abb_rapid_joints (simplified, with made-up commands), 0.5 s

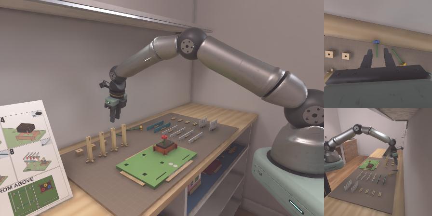R joints 32 57 -13 59 6 50 -8, 607 -470 900, 15 -24 -96, -55 -83 12, 30. Torso joints 502. Base. Camera 521 447 1202, -15 -95 -27, -99 15 0
MoveAbsJ [31.8,56.5,-12.8,59.3,6.2,49.6,-8.2], v10, fine, tool0;
g_MoveTo 29.7;
Set_torso [501.5];
Set_base [0.0,0.0,0.0];

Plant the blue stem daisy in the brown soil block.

MoveAbsJ [35.7,63.7,-9.8,52.0,11.3,46.8,-5.4], v150, fine, tool0;
Set_base [0.1,0.2,0.0];
